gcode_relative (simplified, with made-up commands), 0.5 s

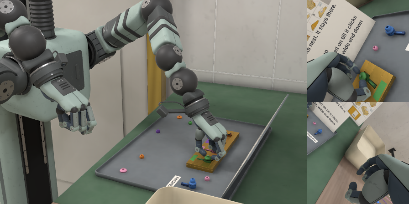R 455 -308 175, 1 1 -100, 100 0 1, 10, tips 14 23 90, 14 56 92, 6 36 62, -8 34 55. L 605 -7 23, 0 0 -100, -98 17 0, 9, tips 15 -23 90, 15 -52 92, 6 -37 55, -8 -35 49. Base. Camera 1019 -879 549, -52 78 -36, 84 55 -1

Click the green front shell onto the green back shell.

T1 G91 G1 X0.0 Y0.0 Z0.0 A0.0 B0.0 C0.0 S10.5
T2 G91 G1 X-0.9 Y-2.3 Z8.7 A0.1 B0.1 C-0.5 S0.2
T2 M100 (thumb) 0.0 -7.4 0.0
T2 M100 (index) 0.9 11.1 0.1
T2 M100 (middle) 0.0 1.0 8.1
T2 M100 (ring) 0.0 1.0 7.1
